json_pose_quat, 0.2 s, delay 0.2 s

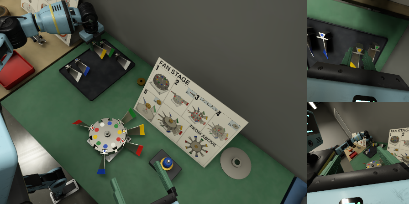R 418 -196 1266, 6 100 -7, 95 -8 -31, 110. L 556 508 918, 0 0 -100, 95 32 0, 31. Base. Camera 369 -263 1828, 29 35 -89, 86 -50 9
{"right": {"position": [0.418, -0.196, 1.266], "rotation": [0.540, -0.606, -0.409, -0.417], "gripper": 0.110}, "left": {"position": [0.556, 0.508, 0.918], "rotation": [0.001, -0.585, -0.811, 0.000], "gripper": 0.031}, "base": [0.000, 0.000, 0.000]}

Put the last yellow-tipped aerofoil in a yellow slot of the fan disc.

{"right": {"position": [0.417, -0.197, 1.266]}, "left": {"position": [0.525, 0.447, 0.980], "rotation": [0.003, -0.695, -0.719, 0.003], "gripper": 0.000}}
